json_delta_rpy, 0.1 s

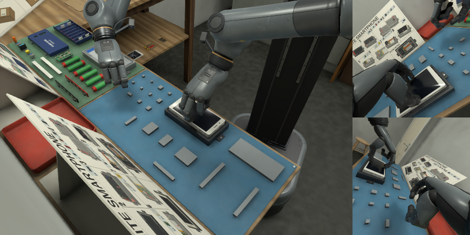R 484 -407 70, 24 25 -94, 66 67 34, 6, tips 17 31 107, 25 62 109, 6 44 75, -13 40 67. L 444 -181 52, 3 0 -100, -97 25 -3, 46, tips 17 -15 124, 26 -78 125, 6 -78 125, -13 -40 66. Camera 934 34 604, -58 -33 -74, -49 87 -1

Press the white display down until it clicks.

{"left": {"position": {"x": 0.0, "y": -0.1, "z": -3.9}, "grip": 0.47}}
